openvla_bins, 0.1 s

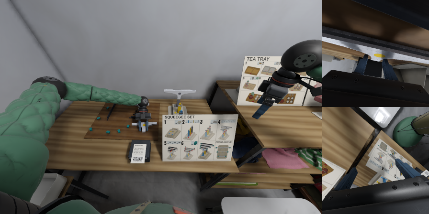R 421 4 460, 0 73 68, -66 51 -55, 110. L -129 167 807, 4 99 -9, 100 -4 4, 41. Base. Camera 700, 0 -73 -68

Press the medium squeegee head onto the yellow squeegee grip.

128 128 128 128 128 128 255 128 128 128 128 128 128 3 128 128 128
